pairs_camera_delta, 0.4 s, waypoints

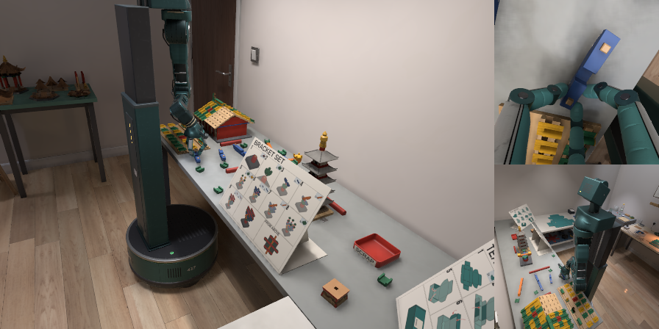R -266 -59 1637, -5 89 45, -96 8 -27, 22, tips 0 -22 152, 15 9 151, -16 9 150. Base. Camera 729, 5 -89 -45

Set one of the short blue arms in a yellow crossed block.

position x=+7 y=-18 z=-13 grip=-15 thumb thumb_x=+0 thumb_y=+6 thumb_z=-2 index index_x=-2 index_y=-1 index_z=-1 middle middle_x=+2 middle_y=-1 middle_z=-1 | base forward=+0 left=+0 turn_left=+0.0
